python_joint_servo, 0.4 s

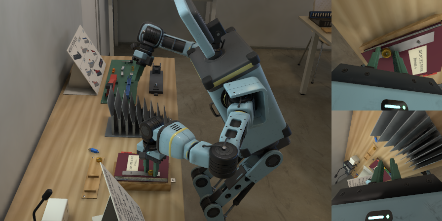R joints 123 42 -64 125 87 -89 -55, 457 -103 1066, 38 33 -86, -56 -66 -50, 18. L joints 106 66 -80 119 -96 91 -81, 438 319 860, 0 0 -100, 73 -69 0, 34. Torso joints 369. Base. Camera 633 1624 1916, -16 -85 -51, -99 16 4
right.servo_j([2.143, 0.726, -1.121, 2.184, 1.520, -1.558, -0.956])
right.gripper.move(0.018)
left.servo_j([1.857, 1.158, -1.396, 2.083, -1.667, 1.581, -1.413])
left.gripper.move(0.034)
torso.move(0.369)
base.move(0.000, 0.000, 0.000)

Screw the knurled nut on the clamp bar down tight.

right.servo_j([2.146, 0.726, -1.120, 2.183, 1.522, -1.559, -0.956])
left.servo_j([1.854, 1.154, -1.389, 2.081, -1.665, 1.590, -0.634])
